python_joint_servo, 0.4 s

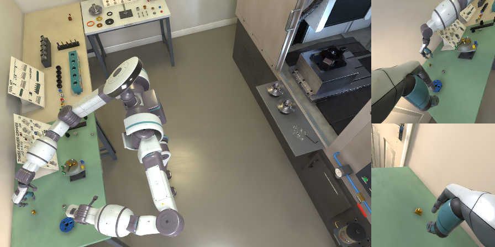R joints 74 2 -77 55 47 -54 33, 843 192 89, -2 1 -100, 91 42 -1, 16, tips 22 33 153, 23 83 155, 9 54 93. L joints 115 98 -118 125 84 -45 -5, 466 435 232, 2 0 -100, -85 53 -1, 6, tips 22 -39 153, 24 -77 155, 8 -55 93. Torso joints 568. Base. Camera -76 993 1805, -11 -52 -84, -96 28 -5
right.servo_j([1.285, 0.042, -1.342, 0.955, 0.816, -0.935, 0.570])
right.gripper.move(0.016)
right.move_thumb(0.022, 0.033, 0.153)
right.move_index(0.023, 0.083, 0.155)
right.move_middle(0.009, 0.054, 0.093)
left.servo_j([2.007, 1.714, -2.066, 2.190, 1.465, -0.792, -0.083])
left.gripper.move(0.006)
left.move_thumb(0.022, -0.039, 0.153)
left.move_index(0.024, -0.077, 0.155)
left.move_middle(0.008, -0.055, 0.093)
torso.move(0.568)
base.move(0.000, 0.000, 0.000)

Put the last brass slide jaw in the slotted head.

right.servo_j([1.305, -0.058, -1.431, 0.773, 0.840, -0.840, 0.613])
right.move_thumb(0.022, 0.032, 0.153)
right.move_index(0.023, 0.083, 0.154)
left.servo_j([2.007, 1.725, -2.055, 2.156, 1.553, -0.818, -0.205])
left.move_index(0.023, -0.076, 0.155)
left.move_middle(0.008, -0.054, 0.092)
